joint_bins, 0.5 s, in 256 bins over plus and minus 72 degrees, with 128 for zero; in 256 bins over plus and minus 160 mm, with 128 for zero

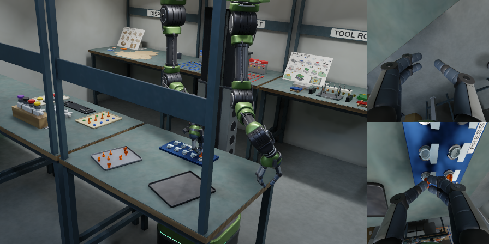R joints -64 -4 91 -27 -61 -107, 280 149 884, -12 22 -97, -99 -6 11, 0, tips 0 -8 146, 12 8 147, -12 7 147. L joints 42 14 74 -40 -92 -83, 378 581 910, 0 0 -100, -75 66 0, 24, tips 0 21 145, 12 -20 147, -12 -20 146. Torso joints 800. Base. Camera 1707 1077 1727, -75 -55 -37, -60 80 4

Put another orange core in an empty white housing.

128 128 128 127 129 128 0 128 128 128 128 128 128 128 128 128 128 128 128 128 128 128 48 128 128 128 128 128 128 128 128 128 128 128 128 128
